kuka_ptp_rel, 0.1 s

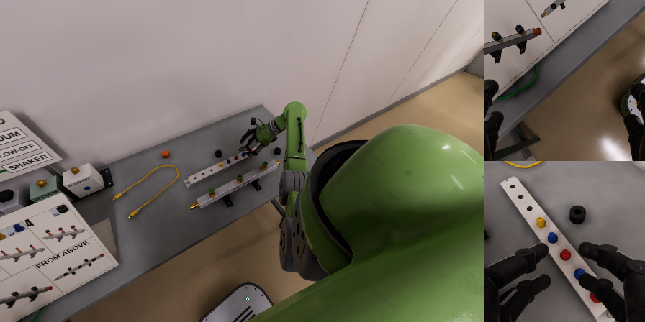R joints 44 11 48 39 87 -123 46, 552 -413 97, 44 54 -72, 76 -65 -2, 29, tips 18 -23 147, 18 22 147, -18 23 146, -18 -23 146. L joints 67 -30 68 71 99 -146 46, 348 430 109, 50 -35 -79, -73 -66 -18, 126, tips 18 74 147, 18 -74 147, -18 -74 147, -18 74 147. Torso joints 789. Base. Head -37 52. Camera 93 -47 749, 49 -37 -79, -60 -80 0

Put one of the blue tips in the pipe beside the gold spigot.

R: PTP_REL {A1 -0.26, A2 2.09, A3 -3.31, A4 -1.16, A5 -1.50, A6 2.80, A7 -3.23}
R: GRIP(28.4)
L: PTP_REL {A1 0.05, A2 -0.07, A3 0.05, A4 0.03, A5 0.06, A6 -0.05, A7 0.00}
